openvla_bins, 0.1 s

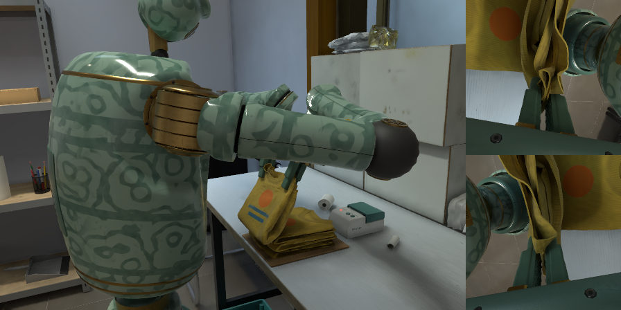R 136 72 904, -35 90 26, 88 23 41, 7. L 87 52 1016, -23 97 -7, -89 -24 -40, 7. Base. Camera 1228, -6 -97 -24

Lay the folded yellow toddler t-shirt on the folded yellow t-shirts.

133 130 130 126 127 133 10 132 130 130 127 127 133 12 128 128 128
